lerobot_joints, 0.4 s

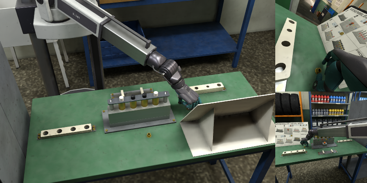R joints -42 75 234 7 -38 -11, 624 561 14, 1 0 -100, 65 76 1, 15, tips 17 24 104, 17 72 105, 6 36 87, -8 31 78, -18 33 70. Torso joints 715. Base. Camera 1531 130 1014, -72 14 -68, 21 98 -1
{"j1.pos": -42.2, "j2.pos": 75.3, "j3.pos": 234.1, "j4.pos": 6.7, "j5.pos": -38.1, "j6.pos": -11.1, "grip.pos": 16, "thumb_x.pos": 16.9, "thumb_y.pos": 23.8, "thumb_z.pos": 103.6, "index_x.pos": 17.3, "index_y.pos": 71.9, "index_z.pos": 105.1, "middle_x.pos": 6.1, "middle_y.pos": 36.2, "middle_z.pos": 87.1, "ring_x.pos": -8.5, "ring_y.pos": 31.1, "ring_z.pos": 78.5, "little_x.pos": -18.4, "little_y.pos": 32.5, "little_z.pos": 70.4, "t1.pos": 715.0, "forward.pos": 0.0, "left.pos": 0.0, "turn_left.pos": 0.0}

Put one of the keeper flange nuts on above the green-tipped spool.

{"j1.pos": -41.8, "j2.pos": 75.0, "j3.pos": 236.3, "j4.pos": 8.9, "j5.pos": -38.1, "j6.pos": -14.8, "grip.pos": 10, "thumb_x.pos": 16.9, "thumb_y.pos": 28.8, "thumb_z.pos": 103.6, "index_x.pos": 17.3, "index_y.pos": 66.8, "index_z.pos": 105.1, "middle_x.pos": 6.1, "middle_y.pos": 36.3, "middle_z.pos": 87.2, "ring_x.pos": -8.4, "ring_y.pos": 31.1, "ring_z.pos": 78.2, "little_x.pos": -17.9, "little_y.pos": 32.0, "little_z.pos": 70.9, "t1.pos": 715.0, "forward.pos": 0.0, "left.pos": 0.0, "turn_left.pos": 0.0}
